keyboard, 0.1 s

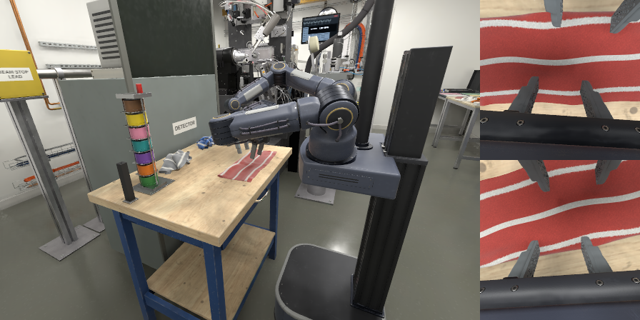R 5 365 1061, 21 97 -12, -57 2 -82, 58. L 66 369 993, -20 98 8, 55 4 84, 58. Base. Camera 1247, -1 37 93, 100 3 0

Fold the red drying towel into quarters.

R> a4 f4 s5 k1 q3 l1 L> d1 f1 w6 i1 q3 l1 x1
